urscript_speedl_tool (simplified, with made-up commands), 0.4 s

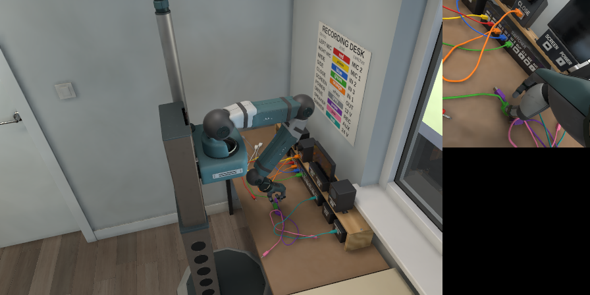R 159 1176 1105, 0 100 0, 95 0 32, 11, tips 15 28 124, 16 66 125, 6 43 73. Base. Camera 1219, -5 60 80, 100 9 0

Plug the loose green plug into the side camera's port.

speedl(in_tool([-0.008, -0.011, 0.051, 0.00, 0.00, 0.04]), a=5)
rq_move(217)
set_thumb([0.000, -0.003, 0.000])
set_index([0.000, 0.000, 0.000])
set_middle([0.000, 0.000, 0.000])
set_base([0.000, 0.000, 0.000])
